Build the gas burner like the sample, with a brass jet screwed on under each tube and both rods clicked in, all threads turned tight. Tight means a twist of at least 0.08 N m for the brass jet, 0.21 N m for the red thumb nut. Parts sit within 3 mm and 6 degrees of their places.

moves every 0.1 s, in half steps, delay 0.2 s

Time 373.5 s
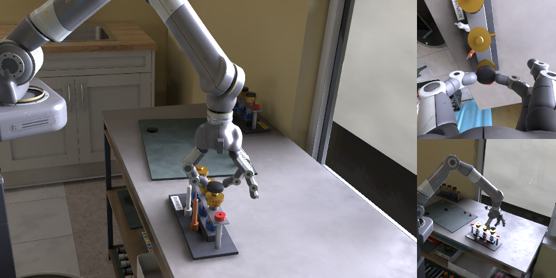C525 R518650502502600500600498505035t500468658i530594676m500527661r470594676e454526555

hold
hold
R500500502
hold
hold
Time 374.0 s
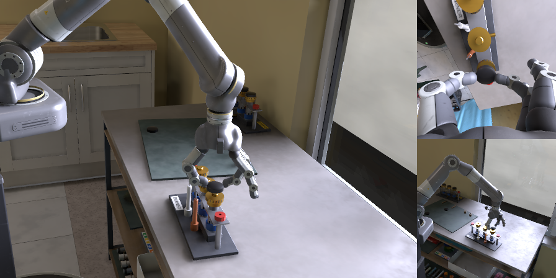C525 R518650503502600500600498505035t500468658i530594676m500527661r470594676e454526556

hold
R500500500
R500502500e505506505
R500506498
R500510500
R500510500
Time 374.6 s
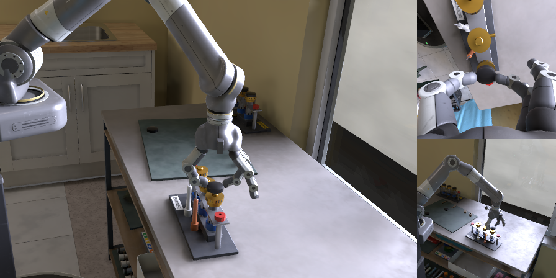C525 R518650503502600500600498505035t500468658i530594676m500527661r470594676e454527556

R500510500
R500510500
R500510500
R500510500
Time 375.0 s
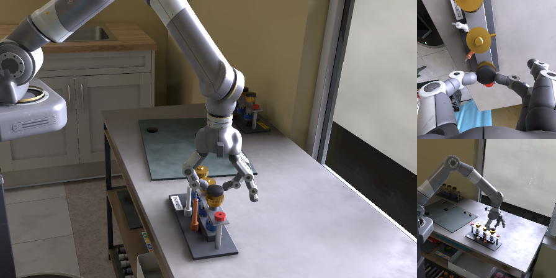C525 R519653503502600500600498505035t500468658i530594676m500527661r470594676e455528556

R500510500
R500506500
R500500500
hold
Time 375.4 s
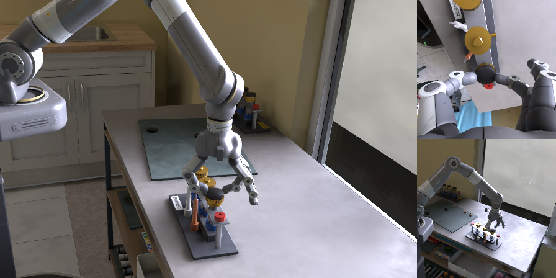C525 R519655503502600500600498505035t500468658i530594676m500527660r470594676e456529556

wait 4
R498498502t500504498m500494498
Rt500501499m500498499
R500496500t500499500m500501500
R500492500t500497500m500503500
R500474502t500496500m500504500
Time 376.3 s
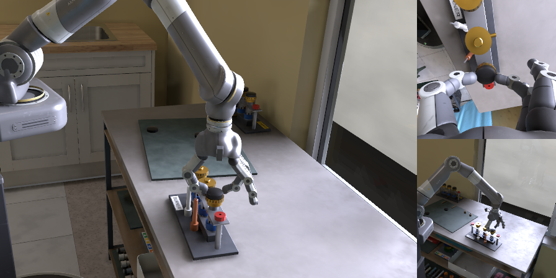C525 R518654503502600500600498505035t500468658i530594676m500527661r470594676e456529556

R498456512500498500500t500493502i500510495m500509502r500510495
R496458546500496500500i500516491m500507502r500516492
R495472580500492500500t500497502i500522488r500522488
R494492598500490500500i500516490r500516490
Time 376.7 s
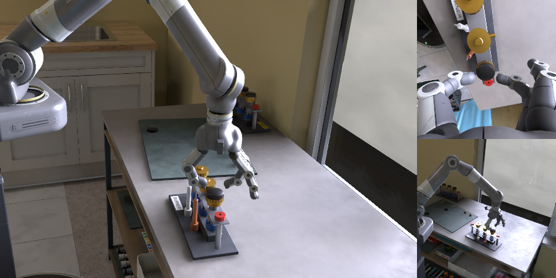C525 R518648505502600500600498506046t500464659i530599674m500533661r470599674e452524559

R493508602500490500500i500512491r500514490
R493518602500490502500i500507494r500506495
R493520604500490502500i500510491r500505496
R493520604500490500500r500505496e486500550
